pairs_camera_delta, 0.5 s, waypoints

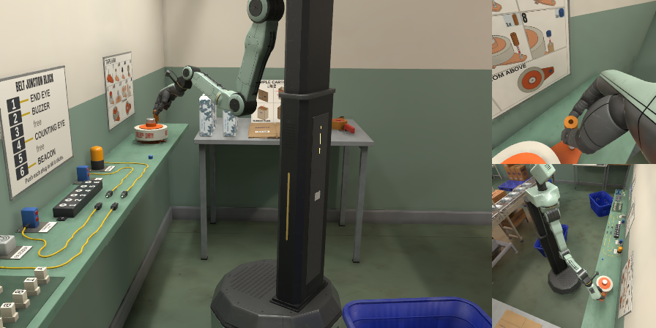R -434 -255 2356, -49 87 -3, -43 -21 88, 8, tips 20 36 149, 21 73 150, 9 54 75, -13 52 68. Base. Camera 533, 1 -96 -28

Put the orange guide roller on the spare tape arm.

position x=+0 y=+46 z=+13 rotation rx=-0.5 ry=+0.0 rz=+0.0 grip=-8 thumb thumb_x=+2 thumb_y=+10 thumb_z=-2 index index_x=+2 index_y=-11 index_z=-3 middle middle_x=+0 middle_y=+0 middle_z=+0 ring ring_x=+0 ring_y=+0 ring_z=+0 | base forward=+0 left=+0 turn_left=+0.0
